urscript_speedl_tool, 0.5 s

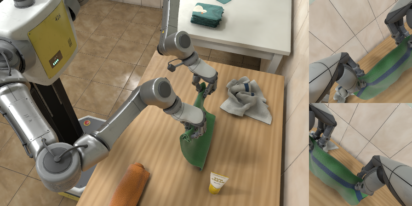R 119 782 504, 9 100 -2, 97 -9 -23, 6, tips 16 34 135, 26 56 136, 1 57 137, -12 52 132. L 179 781 675, 8 100 -4, -90 9 42, 5, tips 16 -34 134, 26 -55 136, 7 -56 138, -11 -53 132. Base. Camera 990, -2 78 63, 100 3 0

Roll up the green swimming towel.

speedl(in_tool([0.009, -0.098, 0.075, 0.03, 0.00, 0.01]), a=5) # right
rq_move(255) # right
set_thumb([0.000, 0.002, 0.000]) # right
set_index([0.000, 0.000, 0.000]) # right
set_middle([0.000, 0.000, 0.000]) # right
set_ring([0.000, 0.000, 0.000]) # right
speedl(in_tool([0.008, 0.099, 0.078, -0.03, -0.01, 0.00]), a=5) # left
rq_move(255) # left
set_thumb([0.000, 0.000, 0.000]) # left
set_index([0.000, 0.000, 0.000]) # left
set_middle([0.000, 0.000, 0.000]) # left
set_ring([0.000, 0.000, 0.000]) # left
set_base([0.000, 0.000, 0.000])
